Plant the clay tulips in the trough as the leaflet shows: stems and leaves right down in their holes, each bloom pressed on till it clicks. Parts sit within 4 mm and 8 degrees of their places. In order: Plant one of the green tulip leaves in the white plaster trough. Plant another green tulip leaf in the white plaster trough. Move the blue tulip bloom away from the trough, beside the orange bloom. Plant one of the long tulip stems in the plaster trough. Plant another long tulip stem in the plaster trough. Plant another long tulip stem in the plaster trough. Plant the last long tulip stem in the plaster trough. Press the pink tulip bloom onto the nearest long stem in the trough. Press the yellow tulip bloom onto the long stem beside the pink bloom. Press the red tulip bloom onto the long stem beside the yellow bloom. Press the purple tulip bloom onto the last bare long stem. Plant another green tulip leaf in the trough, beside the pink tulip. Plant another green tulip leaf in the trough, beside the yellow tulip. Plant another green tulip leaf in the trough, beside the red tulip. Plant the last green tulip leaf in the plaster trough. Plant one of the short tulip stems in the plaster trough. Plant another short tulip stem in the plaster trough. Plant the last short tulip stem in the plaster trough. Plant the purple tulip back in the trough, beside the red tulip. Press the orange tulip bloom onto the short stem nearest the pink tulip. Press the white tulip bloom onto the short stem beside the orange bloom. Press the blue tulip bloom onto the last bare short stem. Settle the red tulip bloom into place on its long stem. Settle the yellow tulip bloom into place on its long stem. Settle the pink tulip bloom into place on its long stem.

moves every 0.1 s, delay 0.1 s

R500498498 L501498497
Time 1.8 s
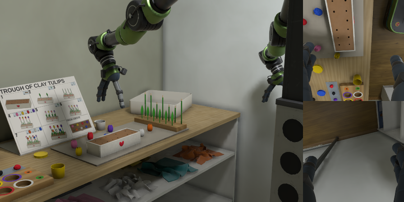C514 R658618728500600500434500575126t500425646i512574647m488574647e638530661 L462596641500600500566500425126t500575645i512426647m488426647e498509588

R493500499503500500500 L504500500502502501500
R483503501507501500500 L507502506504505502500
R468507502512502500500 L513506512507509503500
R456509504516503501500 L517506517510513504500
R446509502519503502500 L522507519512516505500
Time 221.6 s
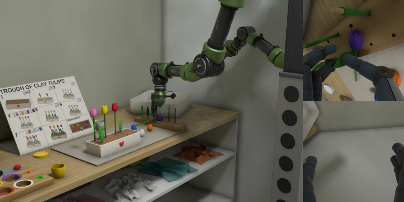C514 R590561803440512579492401509126t500425646i512574647m488574647e672568697 L508636737486590542518544412003t500491635i512463647m488480648e563562660

Lt500498500
L501501499t500496499
Lt500494498
Lt500493497
Lt500492495
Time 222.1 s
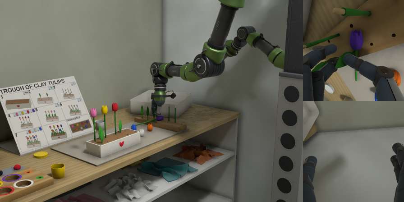C514 R590561803440512579492401509126t500425646i512574647m488574647e672568697 L508636737486589542518544412002t500492636i512463647m488482648e563562660

hold
hold
L500498499501500499500
L500494498503500498500
L500487498
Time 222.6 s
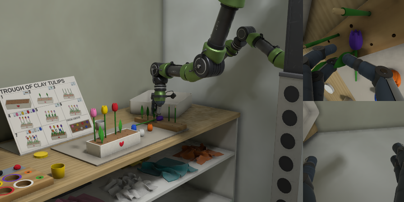C514 R590561803440512579492401509126t500425646i512574647m488574647e672568697 L508636737486589543518545412002t500491636i512463647m488481649e563562659

L500478498
L500468497
L499462492
L495466476
L490476457
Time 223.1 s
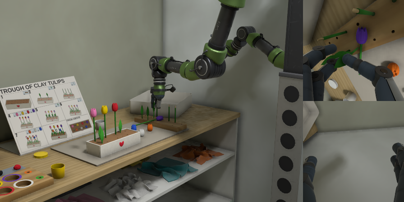C514 R590561803440512579492401509126t500425646i512574647m488574647e672568697 L508626736487589545519546413002t500491636i512463647m488481649e564563657

L486485442
L485489437
L485491436500501501500
L485492436
L485492436
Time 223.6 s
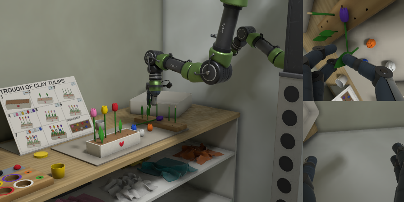C514 R590561803440512579492401509126t500425646i512574647m488574647e672568697 L501618710487588545518547413002t500491636i512463647m488481649e571567642

L485492436
L485491436
L485492436
L484492436
L483493436500499501500
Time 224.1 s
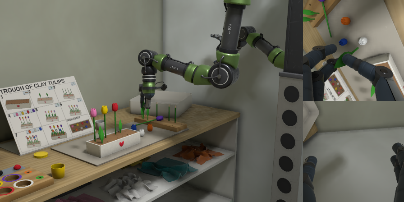C514 R590561803440512579492401509126t500425646i512574647m488574647e672568697 L495615685487588545518547413002t500491636i512463647m488481649e575568636

L479494438
L475497440499500501500
L468501443499500501500
L463505447
L459507451
